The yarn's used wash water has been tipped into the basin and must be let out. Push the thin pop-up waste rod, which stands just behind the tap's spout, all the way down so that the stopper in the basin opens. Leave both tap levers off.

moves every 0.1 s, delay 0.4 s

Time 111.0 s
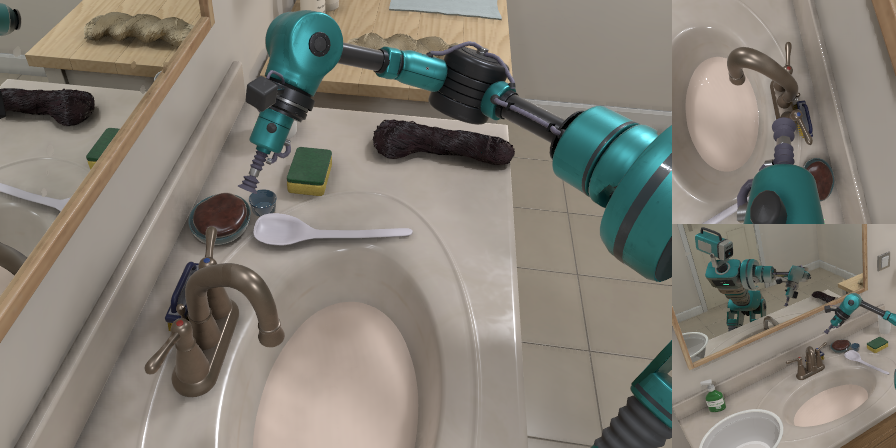C544 R477619385461573443408464517040e551616439

done
